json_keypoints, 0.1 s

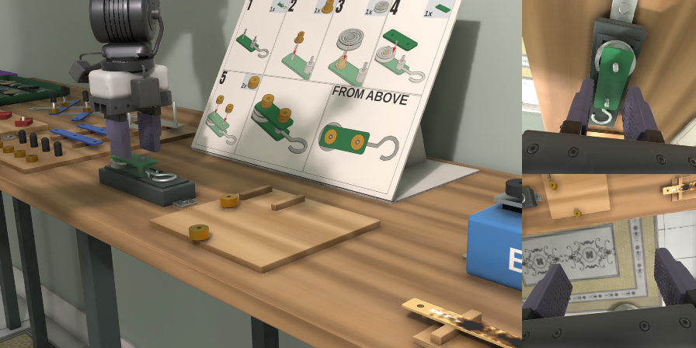R 446 35 306, -5 40 -92, 100 5 -3, 94. L 91 212 62, 0 -1 -100, -2 100 -1, 35. Camera 940 -272 291, -74 61 -28, 65 76 -4
{"right": {"points": [451.4, -12.5, 416.1, 389.0, 32.6, 307.8, 502.8, 38.4, 304.6]}, "left": {"points": [90.2, 213.0, 182.2, 90.2, 239.8, 62.1, 91.0, 185.0, 62.4]}}

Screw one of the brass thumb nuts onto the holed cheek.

{"right": {"points": [451.4, -12.3, 416.0, 388.9, 32.8, 307.8, 502.7, 38.7, 304.6]}, "left": {"points": [105.5, 215.2, 203.1, 107.8, 241.0, 82.9, 104.0, 188.3, 83.2]}}
